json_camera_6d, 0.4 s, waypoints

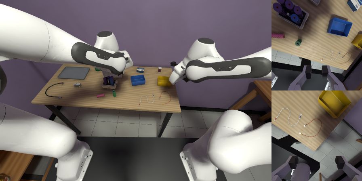R 284 -67 724, -11 56 82, 84 -39 37, 80. L -107 -115 742, 12 52 85, 91 -40 11, 22. Camera 711, 0 -65 -76
{"right": {"position": [0.284, -0.067, 0.724], "rotation": [-0.533, -0.732, 0.425, 0.840, -0.394, 0.374], "gripper": 0.080}, "left": {"position": [-0.107, -0.115, 0.742], "rotation": [-0.394, -0.758, 0.520, 0.911, -0.398, 0.109], "gripper": 0.022}}

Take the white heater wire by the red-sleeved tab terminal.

{"right": {"position": [0.285, -0.067, 0.724], "rotation": [-0.533, -0.732, 0.425, 0.840, -0.394, 0.374], "gripper": 0.080}, "left": {"position": [-0.015, 0.001, 0.759], "rotation": [-0.011, -0.921, 0.390, 0.993, -0.055, -0.102], "gripper": 0.022}}
